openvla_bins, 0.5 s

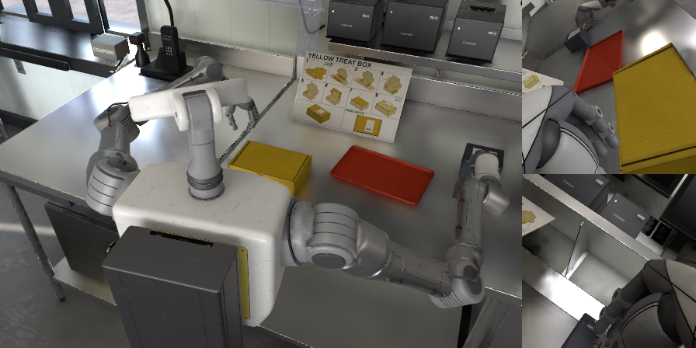R 696 -29 1459, 23 2 97, 16 -99 -1, 4, tips 17 39 134, 25 59 136, 6 60 135, -11 56 132. L -66 -162 1541, 1 78 62, -99 -6 10, 30, tips 15 -28 134, 25 -74 135, 6 -73 135, -11 -75 131. Base. Camera 973, -1 -78 -62

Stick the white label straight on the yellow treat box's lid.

122 124 100 128 128 128 0 128 128 129 127 127 128 128 127 128 128 128 128 128 128 128 128 128 128 72 128 128 128 128 128 128 128 128 128 128 128 128 128 128 128
